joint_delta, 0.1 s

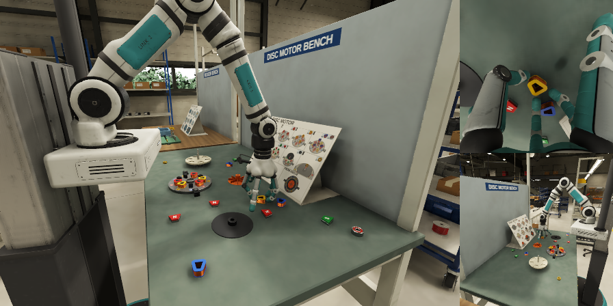R joints -6 38 116 0 26 21, 515 49 24, -1 0 -100, 97 -26 0, 47, tips 0 -31 146, 111 -36 131, 19 26 146, -19 26 147, -112 -36 130. Torso joints 762. Base. Camera 280 -595 389, 18 94 -28, 98 -19 -1

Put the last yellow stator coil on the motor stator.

R502507501504486490486t500507500i502499498m494492500r503496500l499500499 B500500500
